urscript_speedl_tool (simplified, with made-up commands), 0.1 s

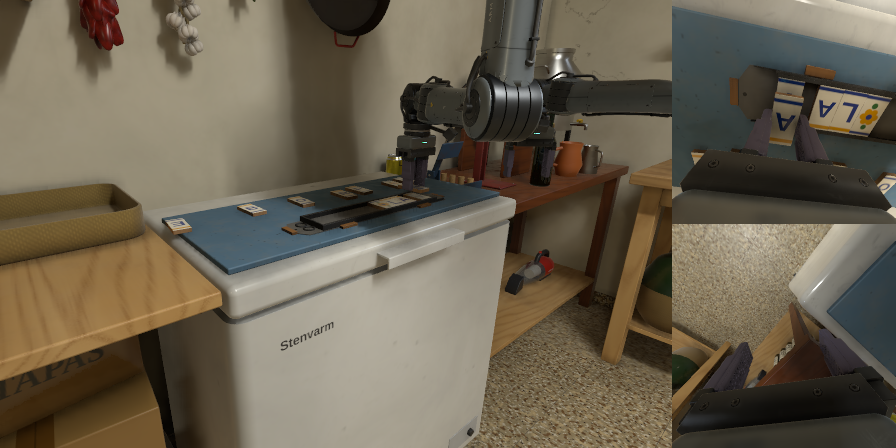R 527 208 1082, 0 100 0, -100 0 2, 94. L 199 221 990, -1 100 0, -78 -1 -63, 34. Base. Camera 271, 0 31 95, 100 0 0

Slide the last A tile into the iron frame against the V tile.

right: speedl(in_tool([0.000, 0.000, 0.000, 0.00, 0.00, 0.00]), a=5)
right: rq_move(0)
left: speedl(in_tool([0.054, -0.174, 0.027, 0.00, 0.00, 0.00]), a=5)
left: rq_move(173)
set_base([0.000, 0.000, 0.00])
